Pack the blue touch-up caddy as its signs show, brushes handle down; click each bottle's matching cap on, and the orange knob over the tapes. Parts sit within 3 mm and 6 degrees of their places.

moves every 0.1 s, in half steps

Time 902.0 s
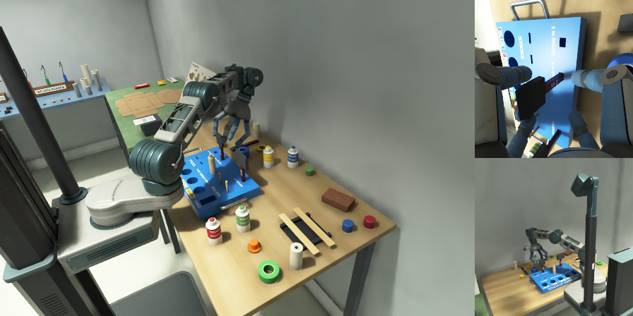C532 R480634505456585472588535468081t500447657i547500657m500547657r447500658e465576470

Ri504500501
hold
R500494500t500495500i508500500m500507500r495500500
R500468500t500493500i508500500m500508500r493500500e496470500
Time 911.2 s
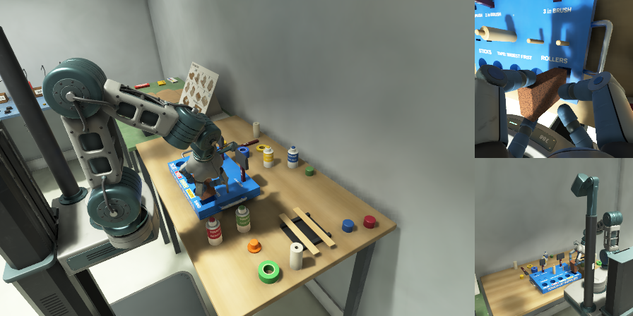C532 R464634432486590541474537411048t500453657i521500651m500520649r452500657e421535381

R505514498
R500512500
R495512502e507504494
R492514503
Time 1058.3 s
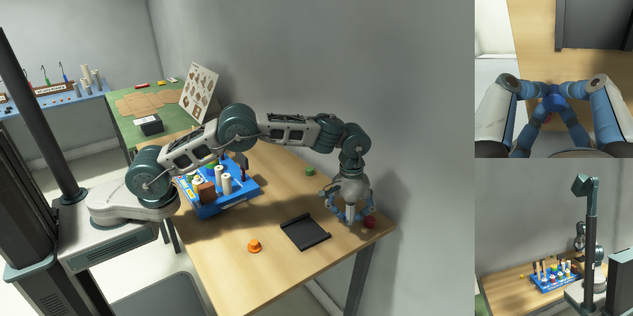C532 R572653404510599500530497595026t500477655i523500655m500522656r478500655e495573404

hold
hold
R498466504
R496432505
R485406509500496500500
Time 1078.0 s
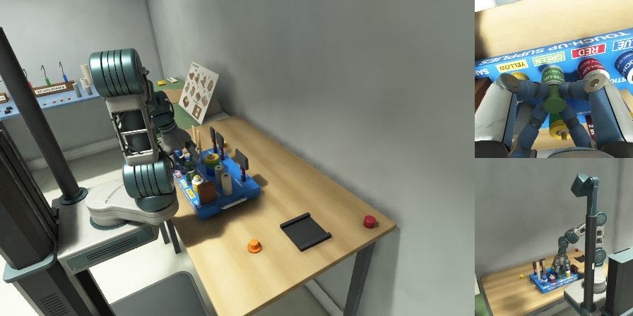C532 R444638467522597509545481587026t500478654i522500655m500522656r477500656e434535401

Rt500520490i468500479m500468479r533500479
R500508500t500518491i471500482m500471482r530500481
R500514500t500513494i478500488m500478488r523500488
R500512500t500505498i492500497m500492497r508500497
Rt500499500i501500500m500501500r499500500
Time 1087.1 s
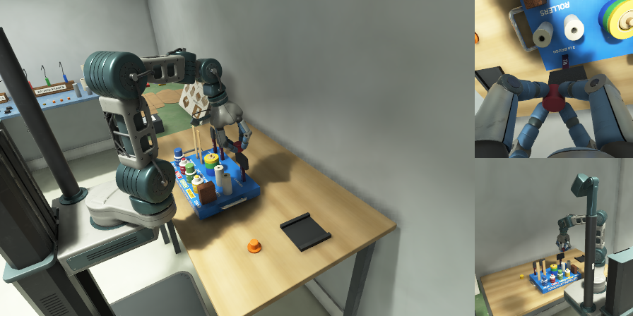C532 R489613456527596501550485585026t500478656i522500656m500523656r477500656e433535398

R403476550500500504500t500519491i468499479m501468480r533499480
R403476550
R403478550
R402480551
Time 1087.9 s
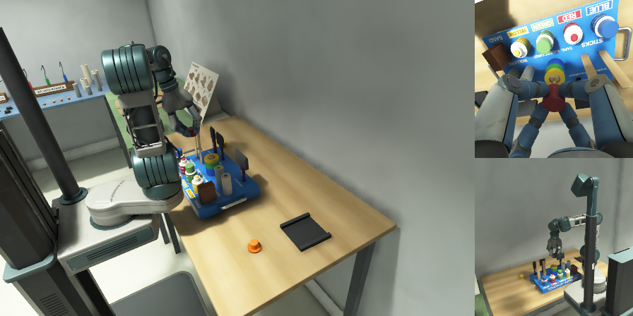C532 R448607476525597502551485585026t500478656i522500655m500523656r477500657e437535409

R430568535499498502500i468499479m501468480r533499479
R451586523i468499478m501468480r533499479
R472594514500500504500i468499478m501468480r533499479
R486584507i468499478m501468480r533499479
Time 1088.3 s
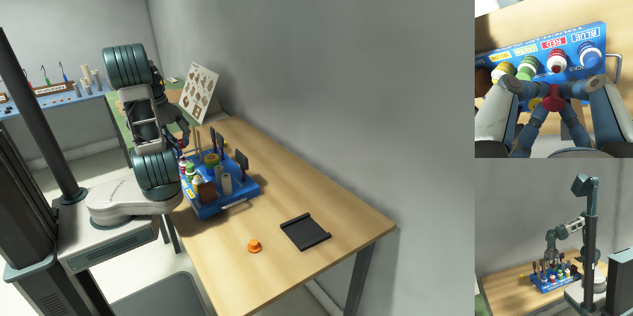C532 R437624482525597501550486585026t500478656i522500655m500523656r477500657e433535417

R496562500i468499478m501468480r533499479
R500534500i468499478m501468480r533499479
Ri468499478m502468480r533499479
R500502500t500517492i470499481m502471483r530498482
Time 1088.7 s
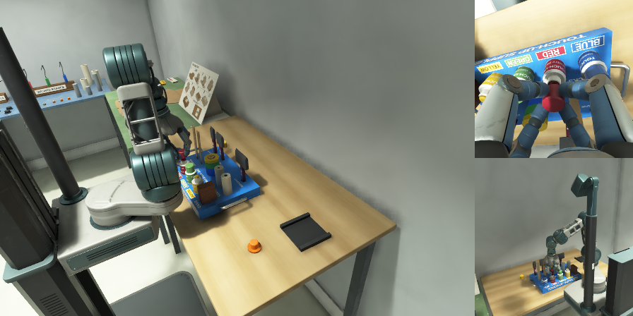C532 R436633482524597501551486585026t500478656i522500655m500523656r477500657e432536420

Rt500512495i477498487m502478488r523498488
Rt500515493i473498483m502474485r527498484
R501502498502500501500t500521489i465499476m502466478r535498477
R499506497t500522488i464499475m502465477r536498476
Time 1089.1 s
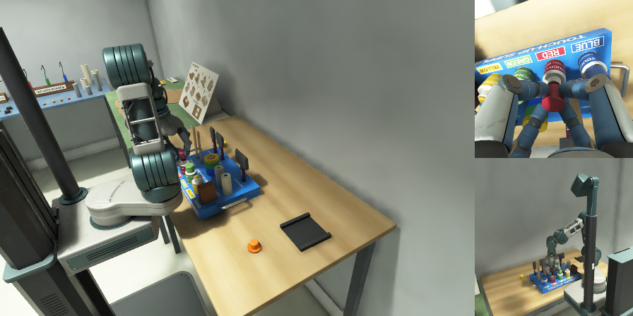C532 R436633482523597502551486585026t500478656i522500655m500522656r477500657e432536420

R498510499i464498475m502465477r536498476
R497516501i464498475m502465477r536498476
R500520500i464498475m502465477r536498476
R501520498i464498475m502465477r536498476
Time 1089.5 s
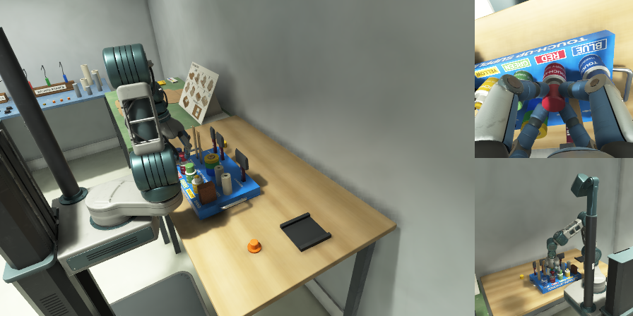C532 R436637482524597502551486585026t500478656i522500655m500522656r477500656e432536421

R500518500i464498474m502465476r536498475
R500516500i464498474m502465476r536498475
R500518500i464498475m502465477r536498476
R500520500i464498474m502465477r536498476
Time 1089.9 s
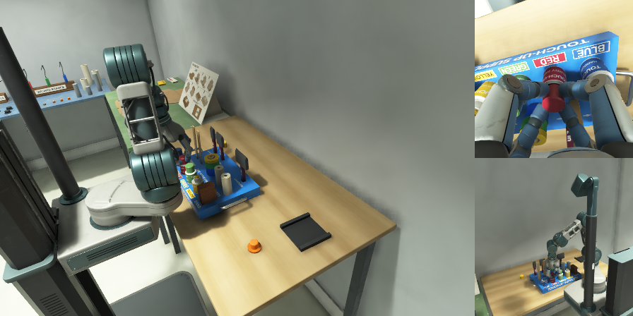C532 R436640482524597502551486585025t500478656i522500655m500522656r477500656e431536423

R500522500t500523487i462498472m502463474r538498473
R500528500t500528483i460500471m500458469r542500468
R500532500t500531479i457500465m500455463r546500462
R502534501t500532478i455500463m500453461r548500460
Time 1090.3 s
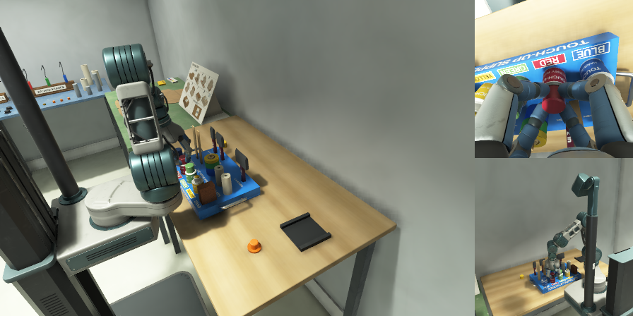C532 R435640482524597503551485585025t500479655i521500655m500522656r477500656e431536423

R502524501
R503512499t500531480i456500464
R503504499
R503496499
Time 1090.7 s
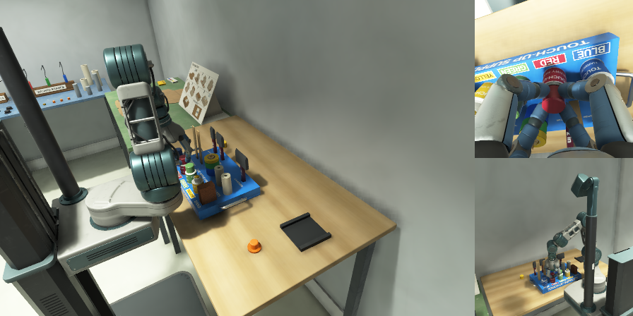C532 R435640482523597503551486585025t500479654i521500654m500522656r477500656e431537423

R502490501
R502486501t500530481i458500466m500456464r545500463
R500488500t500525485i463500474m500461472r540500471
Rt500522488i467500479m500465477r536500476
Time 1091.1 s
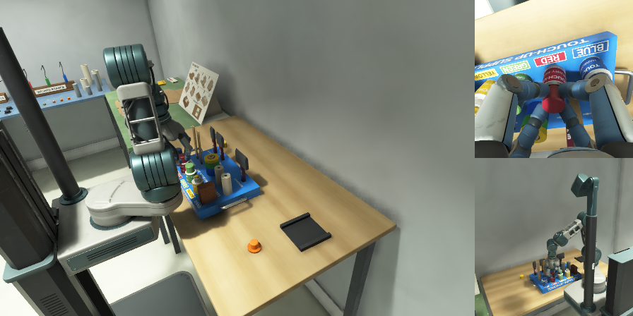C532 R436638482523597502551486585025t500479655i521500655m500522656r477500656e432536422

hold
Ri467500478m500465476
Rt500521489i468500480m500466478r534500478
R500508500t500519490i471500482m500469481r531500480
R500514500t500514493i479500488m500477487r523500487
R500512500t500505498i492500497m500492497r508500497
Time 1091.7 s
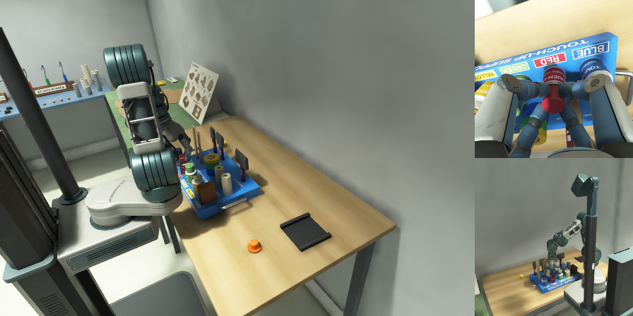C532 R435640482523597502551486585026t500478655i522500655m500523656r477500656e432536423

Rt500499500i501500500m500501500r499500500
Rt500497500i503500500m500503500r497500500
hold
hold
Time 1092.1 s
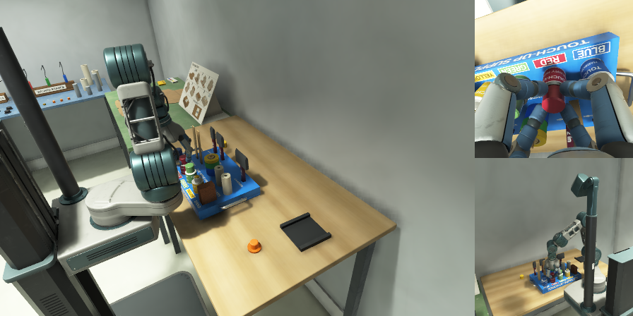C532 R436640482523597502551486585032t500475655i525500655m500526657r474500657e432536423

R500496500t500498500i502500500m500502500r498500500
R502472501t500499500
R503442503
R505418509499498502500t500498501i502500501m500503500r498500500
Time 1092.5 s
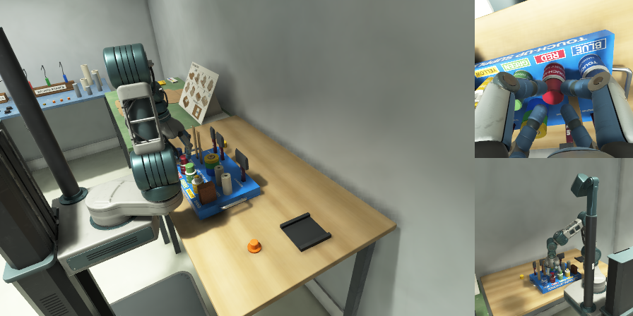C532 R436636482523597502551486585035t500474655i526500655m500527657r472500657e433536420

R510408517497494501500t500496501i504500501m500503500r497500500
R519408532497492503500t500496502i504500502m500503501
R527416549496488505500t500497501i504500501r498500500
R537432566495484507500t500498501m500502501
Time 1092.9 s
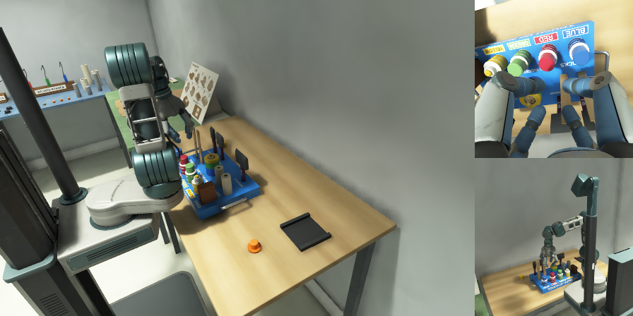C532 R439615489520598502546488588042t500470657i530500657m500531657r469500657e434535420

R544450580495482507500m500501500
R549470588495480507500r499500501
R552486592497478507500t500499500
R554498593497476507500
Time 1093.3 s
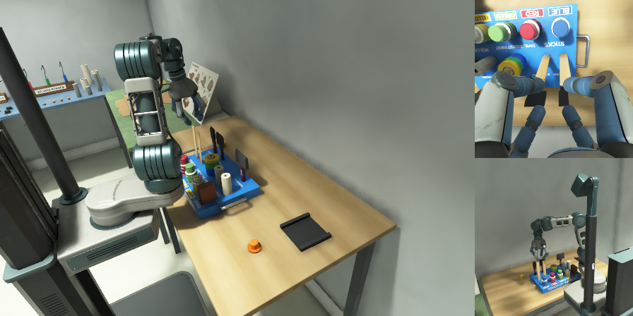C532 R447607504515599501535494594044t500469657i532500657m500532657r468500657e434537436

R554504593496476509500
R551510594498476510500
R552520592499478508500
R551534585501480507500
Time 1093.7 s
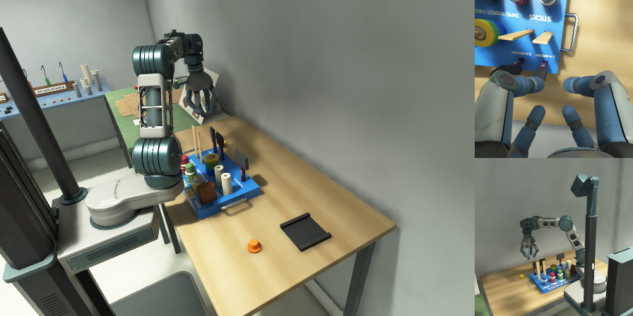C532 R458608524507600500518499598045t500468657i532500657m500532657r468500658e438543457

R544552580501480507500e541560572
R539570567501482507500e545566563
R533584555500486504500e536562553
R523594543503490503500
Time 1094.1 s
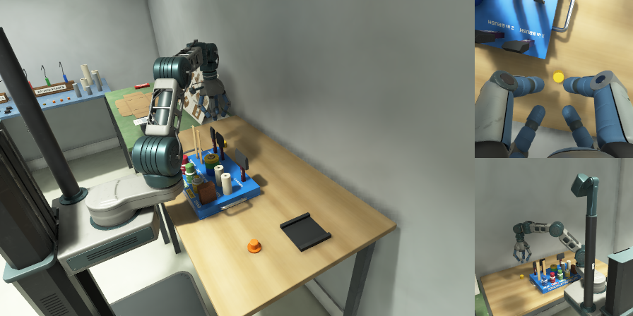C532 R467623540501600499504501600045t500468657i532500657m500532657r468500658e446556472

R517600531503492503500
R512602518
R508600512502498501500
R502584505502498501500
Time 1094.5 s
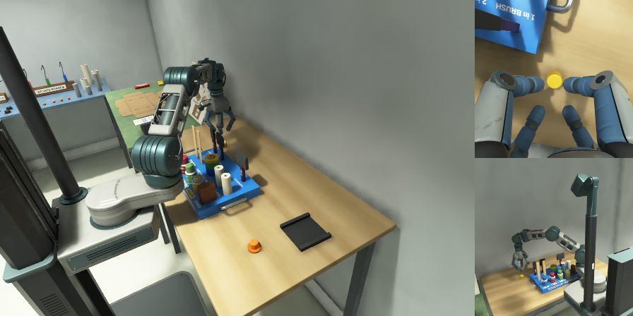C532 R470644546500600500500500600045t500468657i532500657m500532657r468500658e450565477

R501564503
R500536500
hold
hold
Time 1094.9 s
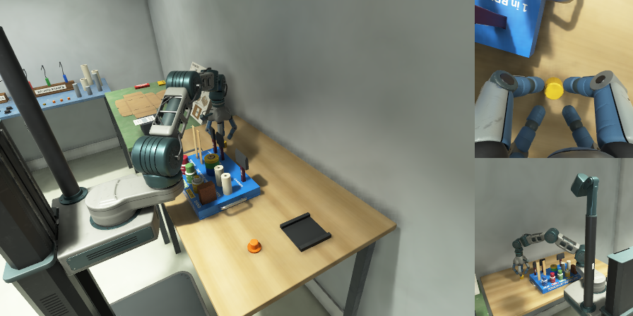C532 R470653546500600500500500600045t500468657i532500657m500532657r468500658e451568479

hold
R501522503
R501542503498500499500
R502544501
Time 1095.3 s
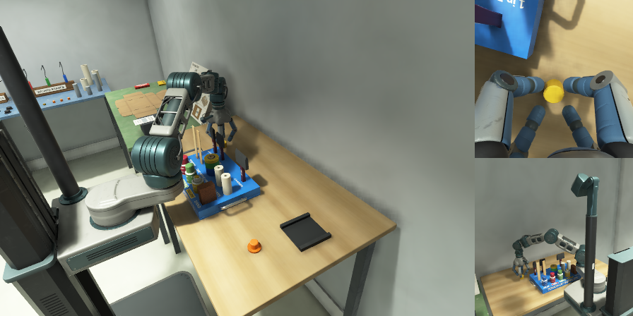C532 R470657546500600500500500600045t500468657i532500657m500532657r468500658e451570480

R502530501
R501516498
hold
hold
